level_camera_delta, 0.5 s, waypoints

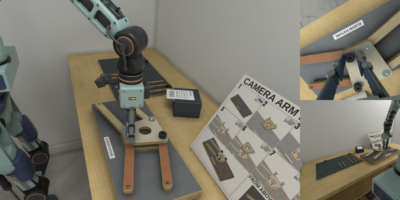R -38 443 511, 0 100 0, -16 0 99, 30. Base. Camera 541, 3 53 85, 100 -5 0

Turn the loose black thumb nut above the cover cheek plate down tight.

R500500500501382500500 B500500500
